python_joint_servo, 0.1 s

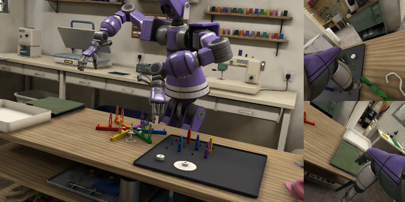R joints 21 116 -35 121 99 -17 2, 371 -390 222, 0 0 -100, 95 30 0, 96, tips 15 -12 123, 21 106 124, 4 106 125, -13 107 122. L joints 97 62 -110 111 38 -84 121, 455 352 115, 4 4 -100, -54 -84 -5, 21, tips 15 -21 124, 15 -71 125, 7 -43 69, -10 -39 63. Torso joints 506. Base. Camera 1321 1366 489, -63 -75 -22, -78 62 9
right.servo_j([0.361, 2.026, -0.609, 2.115, 1.728, -0.290, 0.042])
right.gripper.move(0.096)
right.move_thumb(0.015, -0.012, 0.123)
right.move_index(0.021, 0.106, 0.124)
right.move_middle(0.004, 0.106, 0.125)
right.move_ring(-0.013, 0.107, 0.122)
left.servo_j([1.691, 1.087, -1.919, 1.944, 0.665, -1.459, 2.107])
left.gripper.move(0.021)
left.move_thumb(0.015, -0.021, 0.124)
left.move_index(0.015, -0.071, 0.125)
left.move_middle(0.007, -0.043, 0.069)
left.move_ring(-0.010, -0.039, 0.063)
torso.move(0.506)
base.move(0.000, 0.000, 0.000)

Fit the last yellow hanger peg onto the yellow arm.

right.servo_j([0.353, 2.026, -0.606, 2.115, 1.720, -0.288, 0.050])
left.servo_j([1.743, 1.238, -1.965, 2.023, 0.633, -1.371, 1.988])
left.gripper.move(0.022)
left.move_index(0.015, -0.072, 0.125)
left.move_middle(0.007, -0.043, 0.072)
left.move_ring(-0.010, -0.040, 0.066)
